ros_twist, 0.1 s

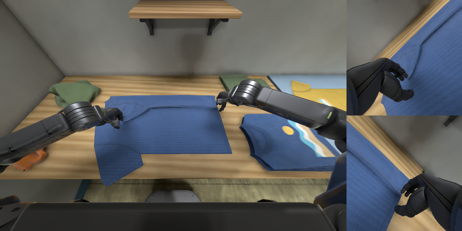R 528 -238 82, 0 0 -100, 100 0 0, 30, tips 13 18 105, 18 61 105, 3 61 105, -10 61 102, -23 63 91. L 426 248 82, 0 0 -100, -100 0 0, 31, tips 13 -18 104, 17 -61 105, 4 -61 105, -10 -60 103, -23 -62 91. Base. Head 0 52. Camera 128 0 523, 61 0 -79, 0 -100 0

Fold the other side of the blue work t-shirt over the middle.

right_twist: {linear: {x: 0.011, y: 0.000, z: -0.006}, angular: {x: 0.00, y: 0.00, z: 0.00}}
right_gripper: {position: 0.030}
right_thumb: {thumb_x: 0.000, thumb_y: 0.000, thumb_z: 0.000}
right_index: {index_x: 0.000, index_y: 0.000, index_z: 0.000}
right_middle: {middle_x: 0.000, middle_y: 0.000, middle_z: 0.000}
right_ring: {ring_x: 0.000, ring_y: 0.000, ring_z: 0.000}
right_little: {little_x: 0.000, little_y: 0.000, little_z: 0.000}
left_twist: {linear: {x: 0.011, y: 0.000, z: -0.005}, angular: {x: 0.00, y: 0.00, z: 0.00}}
left_gripper: {position: 0.030}
left_thumb: {thumb_x: 0.000, thumb_y: 0.000, thumb_z: 0.000}
left_index: {index_x: 0.000, index_y: 0.000, index_z: 0.000}
left_middle: {middle_x: 0.000, middle_y: 0.000, middle_z: 0.000}
left_ring: {ring_x: 0.000, ring_y: 0.000, ring_z: 0.000}
left_little: {little_x: 0.000, little_y: 0.000, little_z: 0.000}
cmd_vel: {linear: {x: -0.041, y: 0.000}, angular: {z: 0.00}}
head: {pan: 0.00, tilt: 0.00}
